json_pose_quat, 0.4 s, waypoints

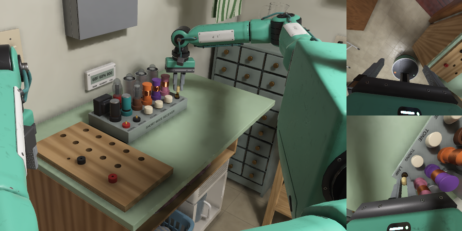R 434 -710 998, 0 0 -100, 96 29 0, 15. L 622 135 1165, 0 0 -100, 0 -100 0, 110. Base. Camera 310 555 1572, 9 -87 -49, -99 -14 6
{"right": {"position": [0.434, -0.710, 0.998], "rotation": [0.002, -0.595, -0.803, -0.001], "gripper": 0.015}, "left": {"position": [0.622, 0.135, 1.165], "rotation": [0.001, -1.000, 0.000, 0.001], "gripper": 0.110}, "base": [0.000, 0.000, 0.000]}

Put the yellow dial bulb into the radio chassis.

{"right": {"position": [0.435, -0.710, 0.991], "gripper": 0.010}, "left": {"rotation": [0.000, -1.000, 0.000, 0.000]}}
